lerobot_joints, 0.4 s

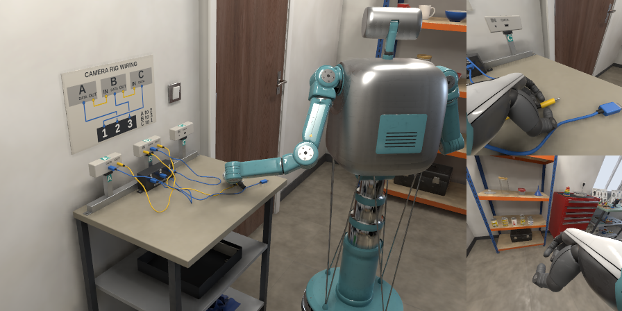R joints 4 22 4 137 -8 -99 86, 430 -370 213, 55 15 -82, 26 -97 0, 10, tips 18 30 107, 17 65 108, 7 44 74. L joints -28 12 73 75 88 -75 -44, 102 553 -3, 36 -47 -81, -82 -57 -3, 11, tips 19 -28 106, 18 -65 108, 6 -43 74. Torso joints 390. Base. Camera -1566 788 860, 91 -11 -39, -12 -99 2
{"right_j1.pos": 3.6, "right_j2.pos": 21.9, "right_j3.pos": 4.3, "right_j4.pos": 136.9, "right_j5.pos": -8.0, "right_j6.pos": -98.6, "right_j7.pos": 86.4, "right_grip.pos": 10, "right_thumb_x.pos": 17.7, "right_thumb_y.pos": 29.6, "right_thumb_z.pos": 106.6, "right_index_x.pos": 17.4, "right_index_y.pos": 64.6, "right_index_z.pos": 108.2, "right_middle_x.pos": 6.6, "right_middle_y.pos": 43.9, "right_middle_z.pos": 73.6, "left_j1.pos": -28.2, "left_j2.pos": 12.0, "left_j3.pos": 72.9, "left_j4.pos": 75.4, "left_j5.pos": 87.6, "left_j6.pos": -75.1, "left_j7.pos": -44.0, "left_grip.pos": 11, "left_thumb_x.pos": 18.6, "left_thumb_y.pos": -28.3, "left_thumb_z.pos": 105.8, "left_index_x.pos": 17.5, "left_index_y.pos": -65.3, "left_index_z.pos": 107.8, "left_middle_x.pos": 6.4, "left_middle_y.pos": -43.3, "left_middle_z.pos": 74.0, "t1.pos": 389.6, "forward.pos": 0.0, "left.pos": 0.0, "turn_left.pos": 0.0}

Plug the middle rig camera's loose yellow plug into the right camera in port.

{"right_j1.pos": 3.7, "right_j2.pos": 21.9, "right_j3.pos": 4.2, "right_j4.pos": 136.9, "right_j5.pos": -8.1, "right_j6.pos": -98.8, "right_j7.pos": 86.4, "right_grip.pos": 10, "right_thumb_x.pos": 17.4, "right_thumb_y.pos": 29.2, "right_thumb_z.pos": 106.4, "right_index_x.pos": 17.3, "right_index_y.pos": 64.5, "right_index_z.pos": 108.2, "right_middle_x.pos": 6.6, "right_middle_y.pos": 44.1, "right_middle_z.pos": 73.3, "left_j1.pos": -28.1, "left_j2.pos": 12.0, "left_j3.pos": 72.8, "left_j4.pos": 75.0, "left_j5.pos": 87.6, "left_j6.pos": -75.0, "left_j7.pos": -44.4, "left_grip.pos": 12, "left_thumb_x.pos": 16.6, "left_thumb_y.pos": -28.3, "left_thumb_z.pos": 106.7, "left_index_x.pos": 17.3, "left_index_y.pos": -64.8, "left_index_z.pos": 107.7, "left_middle_x.pos": 5.6, "left_middle_y.pos": -44.1, "left_middle_z.pos": 74.8, "t1.pos": 389.5, "forward.pos": -0.1, "left.pos": 0.2, "turn_left.pos": 0.0}
